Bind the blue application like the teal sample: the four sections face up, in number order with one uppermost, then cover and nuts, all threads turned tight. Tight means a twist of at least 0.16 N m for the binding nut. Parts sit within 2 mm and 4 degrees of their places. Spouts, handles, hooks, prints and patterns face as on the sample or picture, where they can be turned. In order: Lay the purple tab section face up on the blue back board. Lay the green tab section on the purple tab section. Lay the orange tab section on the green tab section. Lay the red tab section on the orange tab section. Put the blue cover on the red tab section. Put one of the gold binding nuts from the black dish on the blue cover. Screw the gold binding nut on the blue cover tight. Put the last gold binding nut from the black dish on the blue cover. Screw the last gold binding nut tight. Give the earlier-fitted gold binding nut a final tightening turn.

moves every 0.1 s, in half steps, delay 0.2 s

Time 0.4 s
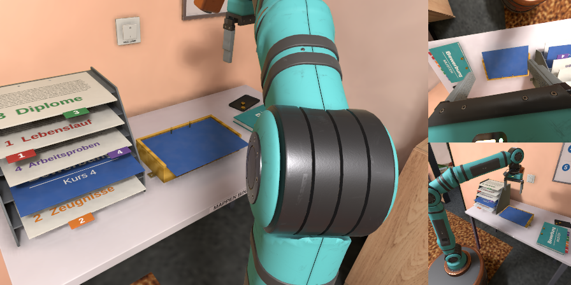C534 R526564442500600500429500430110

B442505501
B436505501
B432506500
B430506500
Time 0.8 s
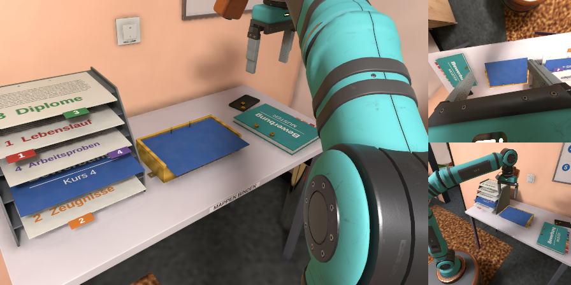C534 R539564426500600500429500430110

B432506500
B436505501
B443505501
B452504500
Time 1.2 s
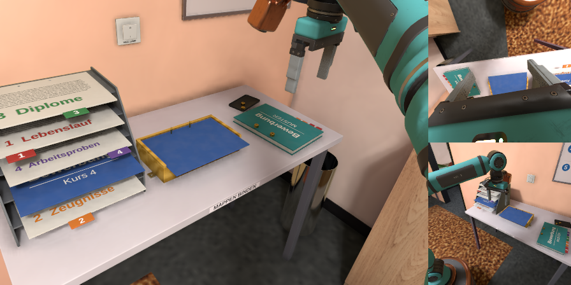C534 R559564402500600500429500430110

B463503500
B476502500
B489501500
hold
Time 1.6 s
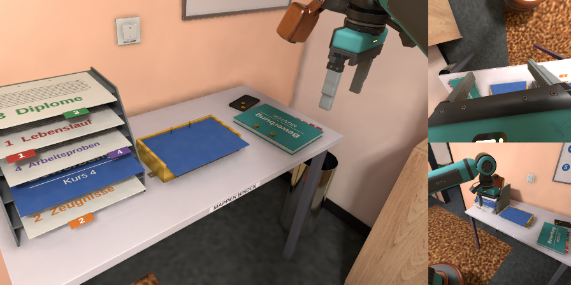C534 R568564390500600500429500429110

hold
hold
hold
hold
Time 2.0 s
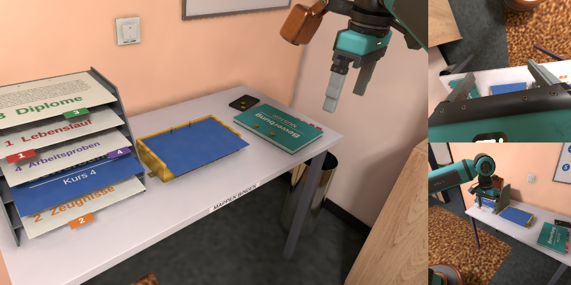C534 R569564390500600500429500429110

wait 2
E504507
E516529
E533561
E550591
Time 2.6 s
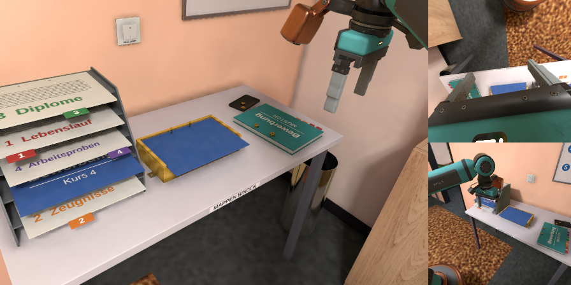C534 R569564389500600500429500430110

E557605
E553597
E538569
hold
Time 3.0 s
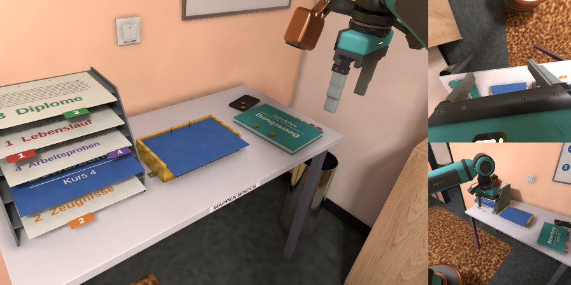C534 R569564389500600500429500430110

hold
hold
hold
hold
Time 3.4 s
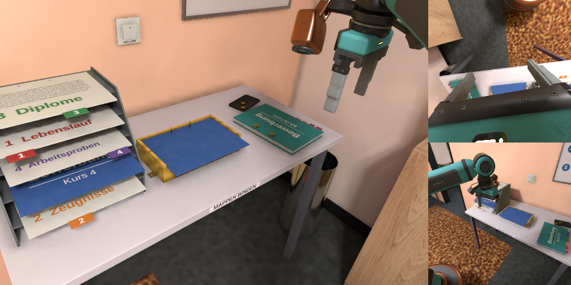C534 R569564389500600500429500430110

hold
R493500496504504501460
R482506493510508501460
R462514490521518504460
R440522487531526508460
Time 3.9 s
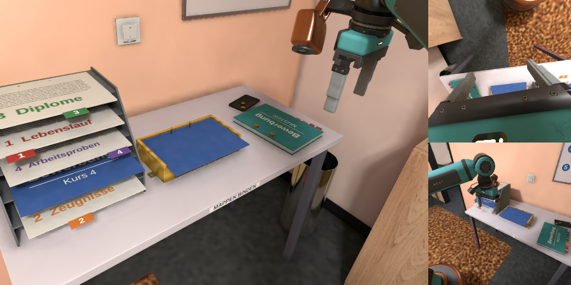C534 R569564389500600501429500430098

R416532483541534515460
R400538481549542521477
R390542480551546529500
R386542477553546537500
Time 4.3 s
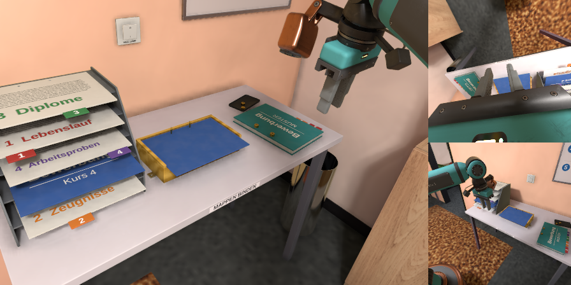C534 R558569388496598519418508443026

R383542477549544544500
R382542477546542549500
R383540475542540555500
R382540475539538560500
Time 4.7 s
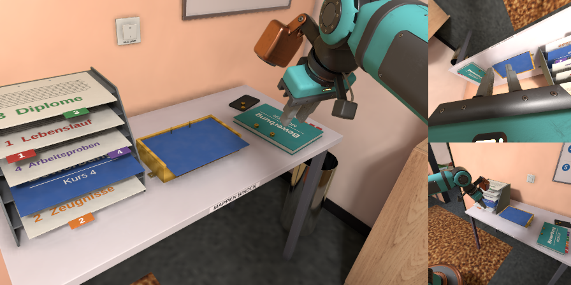C534 R541575385486588546406502466026

R383538474534536565500
R384538473529532569500
R385538471526528571500
R385538471522524573500
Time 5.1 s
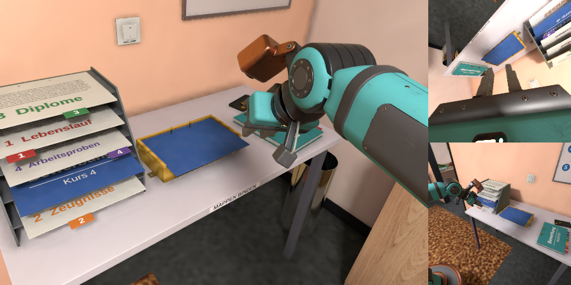C534 R523582382472570565404477483026

R386538469516520576500
R387536469512518577500
R388536469507514579500
R387536469505510580500
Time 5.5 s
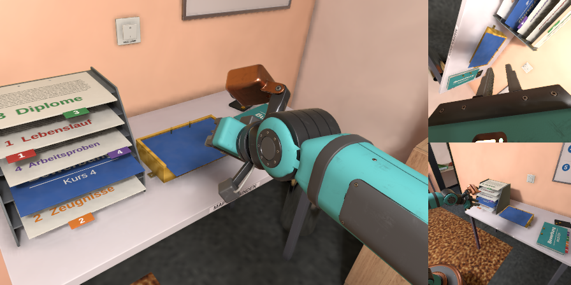C534 R508587378459552575415448490026

R388536468501508579500
R391536469499506579500
R390536466495502580500
R391534465492498579500
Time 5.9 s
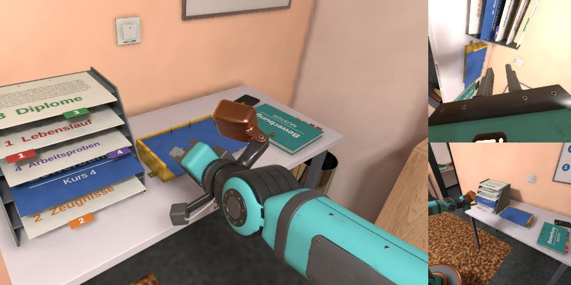C534 R491593374446531579443418493026

R397532463490494573500
R409530468491492564500
R431520475493494552500
R452514481494494536500
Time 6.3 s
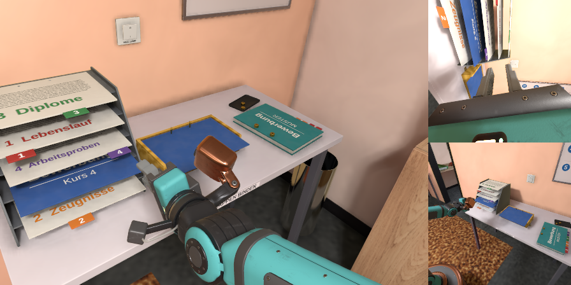C534 R475598370438510578480402497026

R474506489497496521500
hold
R497500497
hold
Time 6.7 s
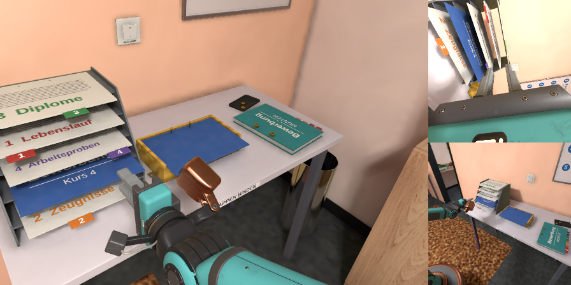C534 R467601367435500576499400500026

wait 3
R503496497
hold
hold
R495500506
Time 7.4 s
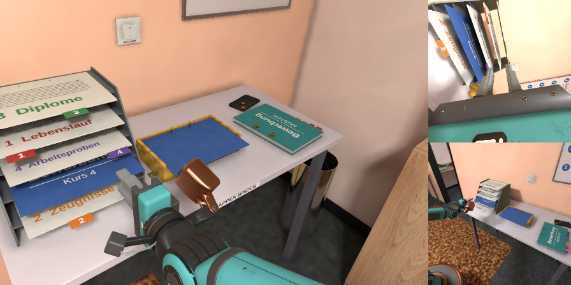C534 R467601367435500576500400500026

R489504517
R473512535
R459520551
R440530573
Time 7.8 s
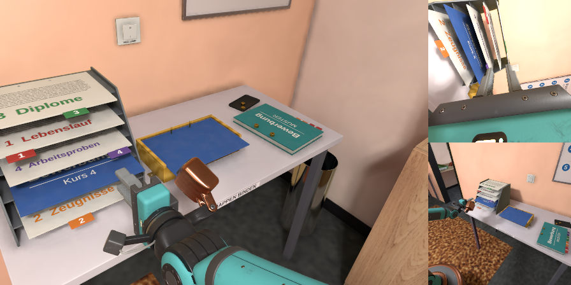C534 R466601368435500576500400500026

R430534588
R429538589
R436532582
R451526561
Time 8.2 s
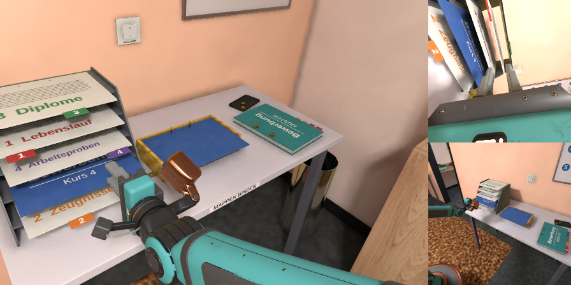C534 R456607381435500576500400500026

R466516542
R481508523
hold
hold
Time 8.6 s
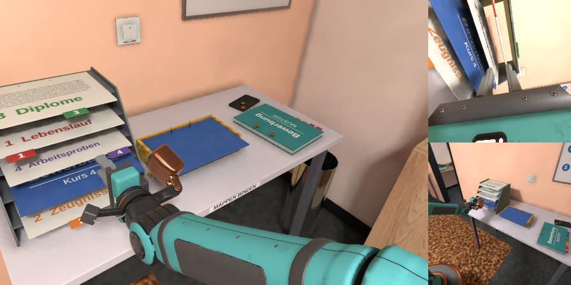C534 R449610389435500576500400500026

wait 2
R496504505
R491514511
R481530523
R473542535
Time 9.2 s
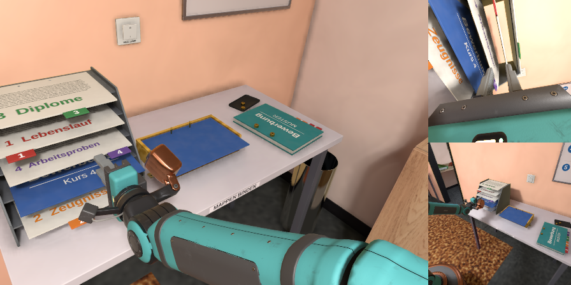C534 R448611390435500576500400500026

R466540542
R463534547
R460518547
R458508549
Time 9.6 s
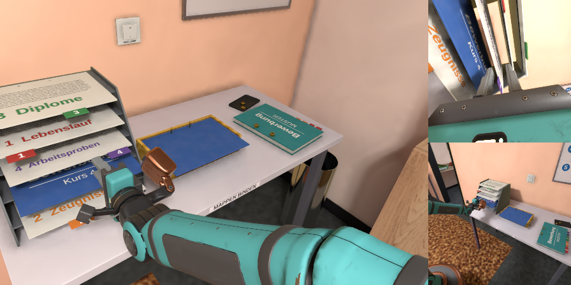C534 R445616394435500576500400500026

R461498546
R465498541
R474496530
R483496520
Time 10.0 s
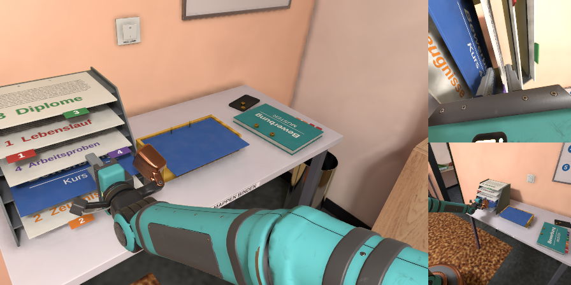C534 R438619402435500576500400500026

hold
hold
hold
R500498500500502500474
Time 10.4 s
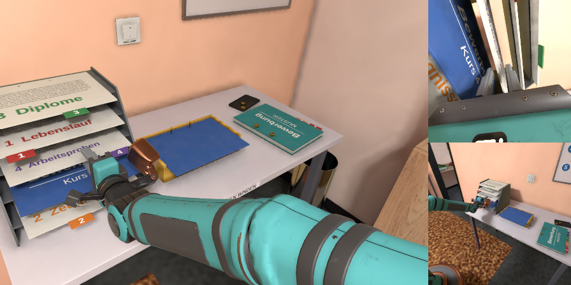C534 R435619406435500576500400500026

hold
hold
hold
hold
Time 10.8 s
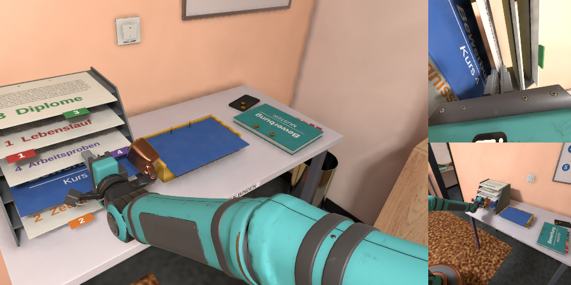C534 R435619406435500576500400500004

hold
R508494491
R517492480
R531484463
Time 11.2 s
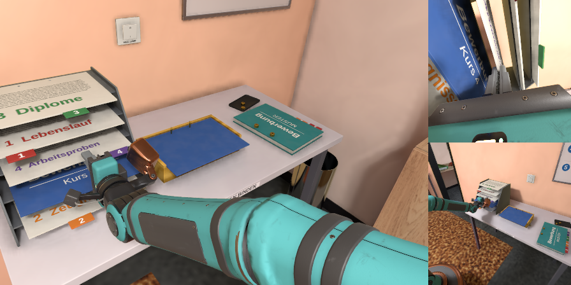C534 R435619406436500577500400500004

R544474448
R554460433
R561446424
R567430417
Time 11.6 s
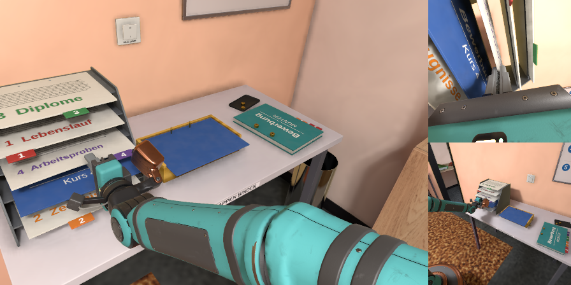C534 R439617401436500577500400500004

R569416417
R568402419
R567398423
R563406438
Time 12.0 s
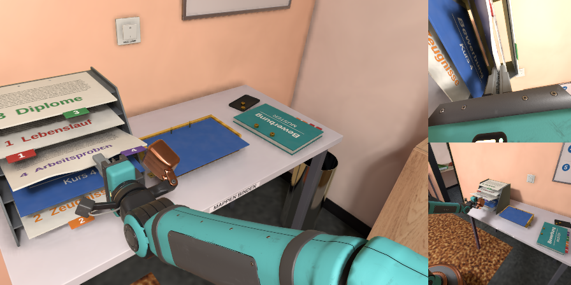C534 R449607389436500577500400500004

R562422458
R569446492
R578466526
R593482557
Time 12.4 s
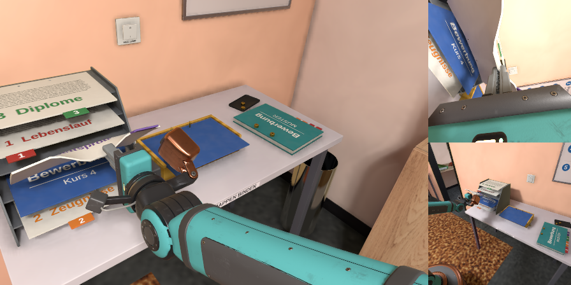C534 R458593380436500577500400500004

R606490579
R618494592
R624496598
R626498599
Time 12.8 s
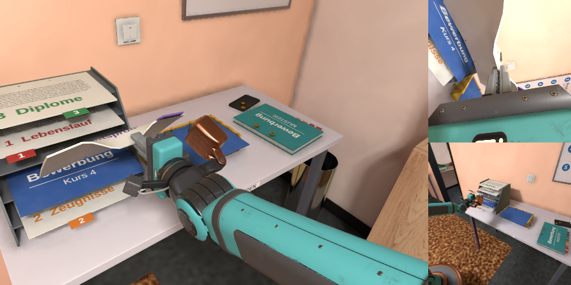C534 R472590388435500576500400500004

R625498601
R625498601
R626498602
R627498600502502501500
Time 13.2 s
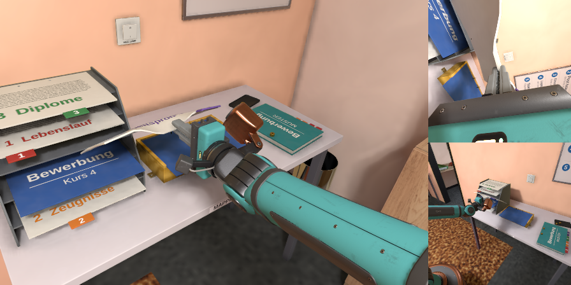C534 R490590403435500576500400500004

R625498601
R619502604
R611506610
R589516615500502500500
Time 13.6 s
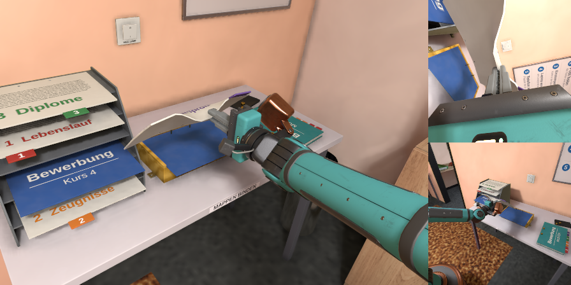C534 R509590419435500576500400500004

R561528620
R521544620
R486556619
R461560606
